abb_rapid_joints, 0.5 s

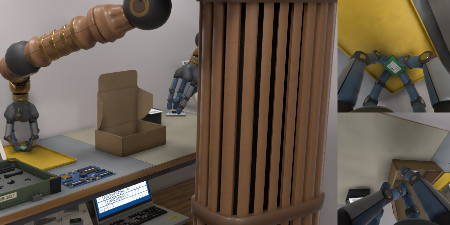R joints 65 40 -78 123 55 -102 -29, 595 -194 965, 17 30 -94, 29 89 34, 0, tips 0 27 160, 32 6 190, -1 36 190, -32 3 190. L joints 40 68 -92 56 73 -76 -47, 822 383 821, 0 0 -100, -41 91 0, 34, tips 0 28 176, 32 0 178, 0 -25 176, -32 0 178. Torso joints 400. Base. Camera -1118 915 1412, 83 -51 -23, -52 -85 1
T_ROB_R: MoveAbsJ [64.9,40.1,-78.4,122.5,55.0,-102.2,-29.0], vmax, fine, tool0;
T_ROB_R: g_MoveTo 0.0;
T_ROB_R: Set_thumb [0.0,27.4,160.5];
T_ROB_R: Set_index [32.1,5.6,189.7];
T_ROB_R: Set_middle [-1.3,36.0,190.2];
T_ROB_R: Set_ring [-32.4,3.2,189.7];
T_ROB_L: MoveAbsJ [39.7,68.5,-91.8,56.1,72.6,-76.4,-47.0], vmax, fine, tool0;
T_ROB_L: g_MoveTo 33.7;
T_ROB_L: Set_thumb [0.0,27.9,176.5];
T_ROB_L: Set_index [32.2,0.3,177.6];
T_ROB_L: Set_middle [-0.2,-25.5,176.0];
T_ROB_L: Set_ring [-32.0,-0.1,177.8];
Set_torso [400.2];
Set_base [0.0,0.0,0.0];

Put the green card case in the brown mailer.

T_ROB_R: MoveAbsJ [65.0,40.1,-78.4,122.7,55.0,-102.3,-28.9], vmax, fine, tool0;
T_ROB_R: Set_thumb [0.0,28.1,159.8];
T_ROB_R: Set_index [32.1,5.7,189.7];
T_ROB_R: Set_middle [-1.3,34.5,189.5];
T_ROB_R: Set_ring [-32.7,2.9,189.7];
T_ROB_L: MoveAbsJ [40.8,70.2,-92.6,58.9,73.9,-77.6,-45.5], vmax, fine, tool0;
T_ROB_L: g_MoveTo 19.2;
T_ROB_L: Set_thumb [0.0,24.0,174.8];
T_ROB_L: Set_index [19.0,0.2,172.7];
T_ROB_L: Set_middle [-0.1,-18.8,172.8];
T_ROB_L: Set_ring [-19.0,0.1,172.1];
Set_torso [399.3];
